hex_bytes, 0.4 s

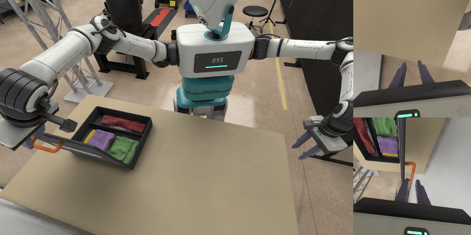R -424 394 227, -57 81 9, -27 -8 -96, 25. L 507 628 293, 0 100 0, -11 0 99, 40. Base. Camera 780, -2 79 61, 100 2 0

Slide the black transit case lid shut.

83680984F8359037F0CEA800800800800800800AF9800800800
